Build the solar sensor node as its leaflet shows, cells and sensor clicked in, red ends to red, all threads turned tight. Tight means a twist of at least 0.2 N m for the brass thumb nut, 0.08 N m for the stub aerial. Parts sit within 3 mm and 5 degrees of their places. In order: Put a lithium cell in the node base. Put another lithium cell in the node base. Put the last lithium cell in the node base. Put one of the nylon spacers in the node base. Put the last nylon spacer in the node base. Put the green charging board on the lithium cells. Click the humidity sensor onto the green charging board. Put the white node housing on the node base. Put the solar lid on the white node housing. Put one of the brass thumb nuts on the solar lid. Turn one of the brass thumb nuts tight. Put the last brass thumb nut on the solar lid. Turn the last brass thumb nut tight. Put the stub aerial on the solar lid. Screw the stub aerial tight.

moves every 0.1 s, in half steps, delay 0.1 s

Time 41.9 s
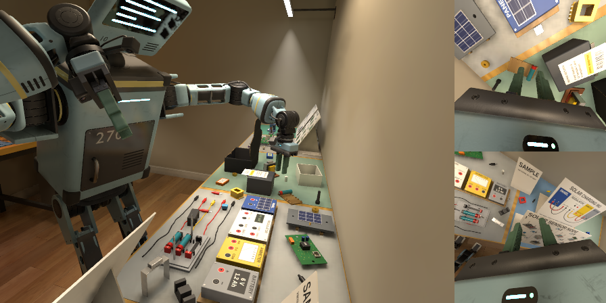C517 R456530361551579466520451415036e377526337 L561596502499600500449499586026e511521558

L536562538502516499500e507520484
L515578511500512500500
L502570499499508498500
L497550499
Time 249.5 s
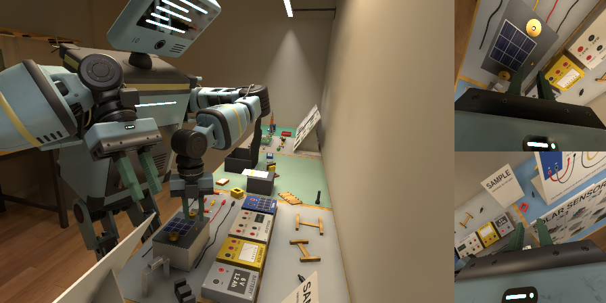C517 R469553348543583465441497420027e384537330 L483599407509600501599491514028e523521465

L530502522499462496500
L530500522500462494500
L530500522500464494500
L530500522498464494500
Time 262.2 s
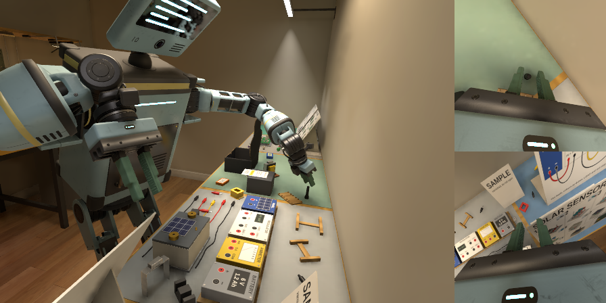C517 R469553348543583465441497420027e384537330 L594610507547585522541500409027e532534558

L497496497485500534500
L497496497484500534500e505490491
L497496497483500533500
L497496499486500529500
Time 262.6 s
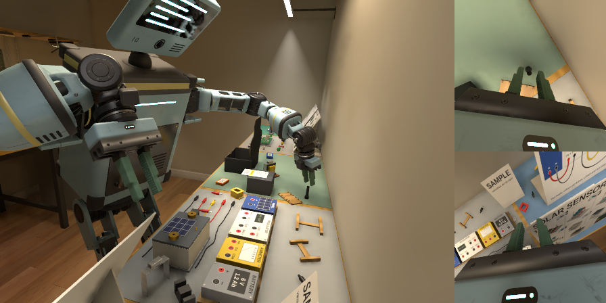C517 R469553348543583465441497420027e384537330 L593610507524596511541501409027e533532557

L497496499488500529500
L499496498489500522500
L497498499493500516500
hold
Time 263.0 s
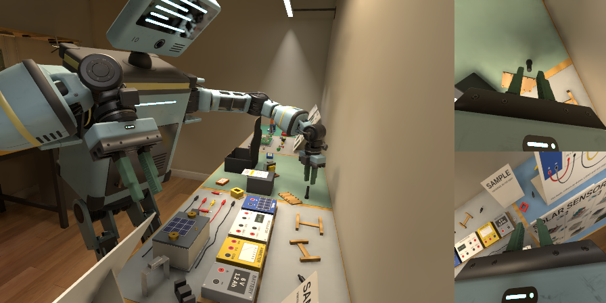C517 R469553348543583465441497420027e384537330 L593609507504600502541500409027e534532554

hold
hold
L497520499
L497536499
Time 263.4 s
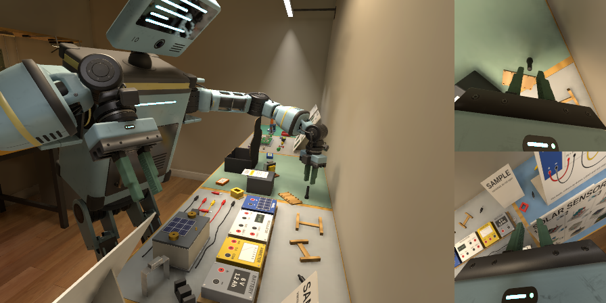C517 R469553348543583465441497420027e384537330 L592609507501600501541500409027e534533553

L497542499
L498536501
L500534500
L500534500
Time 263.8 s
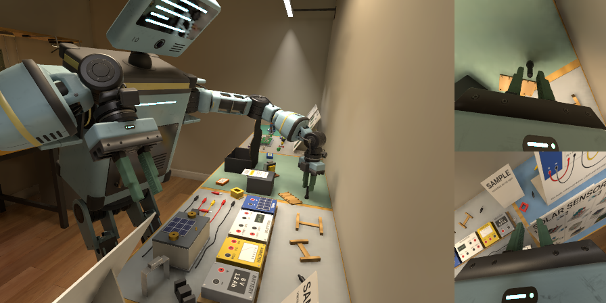C517 R469553348543583465441497420027e384537330 L592617507500600501541501409027e535536552

L500530500
L500524500
L500514500
hold
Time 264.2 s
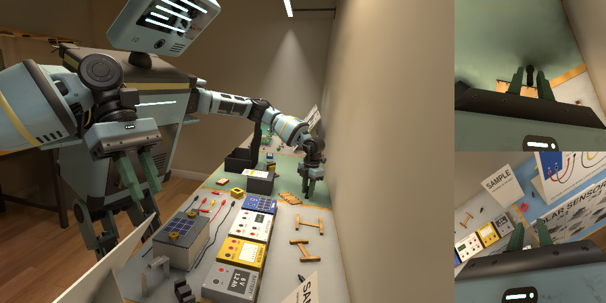C517 R469553348543583465441497420027e384537330 L592623506500600501541501409027e535538550

hold
L500500500500500500473
hold
hold
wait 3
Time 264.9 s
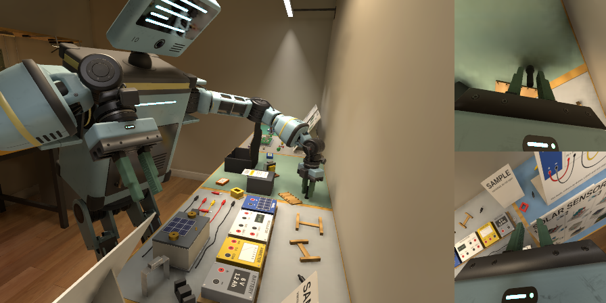C517 R469553348543583465441497420027e384537330 L592624506500600501541501409024e535539550

hold
hold
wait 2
L500484500
L500464500
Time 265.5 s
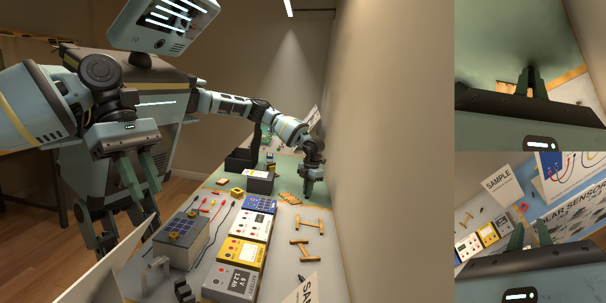C517 R469553348543583465441497420027e384537330 L592623506500600501541501409010e535539550

L500446500500502500500
L497434499
L487426488500504500500
L470428473498504501500e496468517
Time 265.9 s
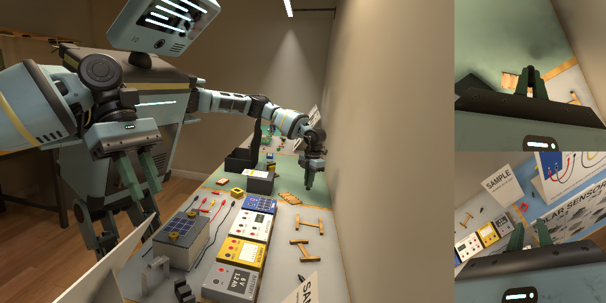C517 R469553348543583465441497420027e384537330 L591611506501600501540500409010e534535553

L446452455501506502500
L429478440501506502500
L421492432500506500500
L419494431
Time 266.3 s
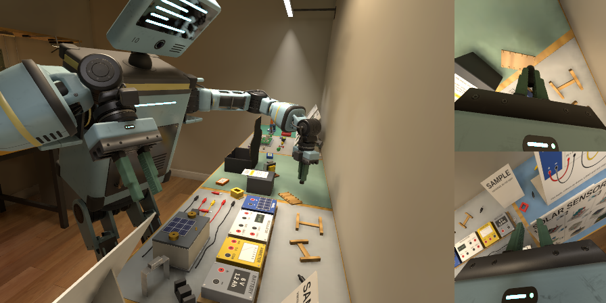C517 R469553348543583465441497420027e384537330 L579602495501600501537500407010e534530556

L420494433501504502500
L421494432501506502500e511494474
L421494430498506501500e513492469
L421492430498506501500
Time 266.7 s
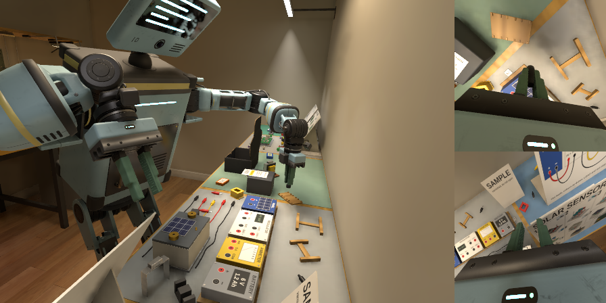C517 R469553348543583465441497420027e384537330 L562601481501600501533500406010e535530552

L420496433501506502500
L421492432
L421492432500504500500
L421492432500506500500e517496435
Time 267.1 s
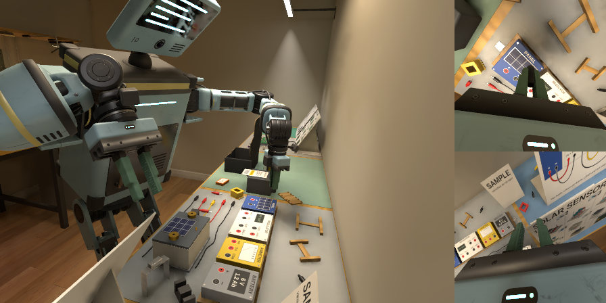C517 R469553348543583465441497420027e384537330 L545599466501600501530500405010e539529543

L420494433500506500500e515496429
L420494433501506502500e513498424
L421492430499506503500e509500419
L421494432498504501500e504502417
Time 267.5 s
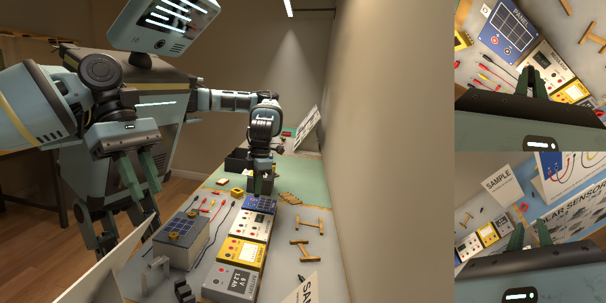C517 R469553348543583465441497420027e384537330 L527598451501600501525501403010e542529528

L421492432500504500500e499500410
L420494433500506500500e493500406
L419494431500506500500
L421492430500506500500
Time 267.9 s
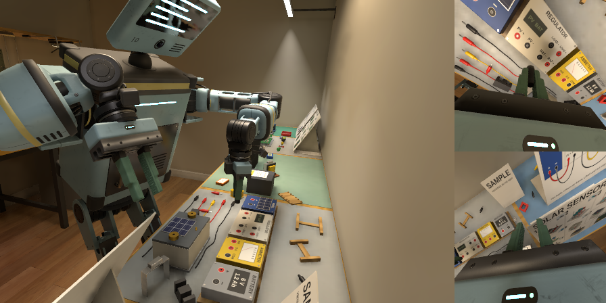C517 R469553348543583465441497420027e384537330 L510596436501600500522500402010e542529508

L421494432500506500500
L421492432498504501500
L421492432498504501500
L422494434500506500500
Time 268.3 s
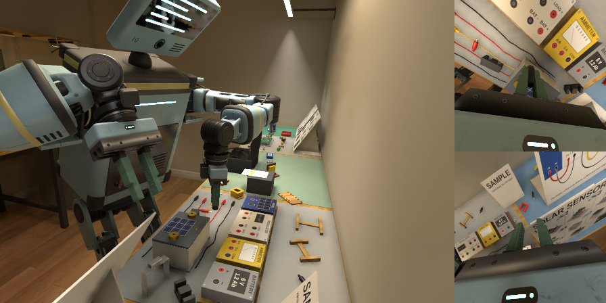C517 R469553348543583465441497420027e384537330 L493595421501600500518500402010e536530487

L426498437500506500500e454498417
L436504446498504501500
L460518464
L483526483
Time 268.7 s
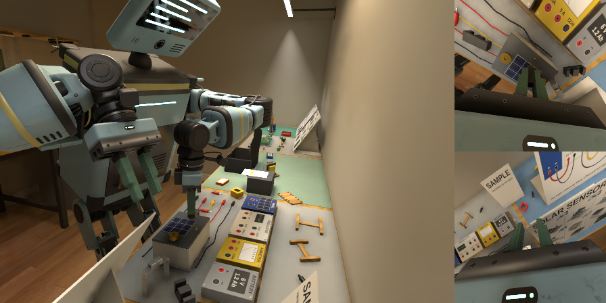C517 R469553347543583465441497420027e384537330 L478595409501600500515500401010e527530469

L495520498
hold
hold
hold
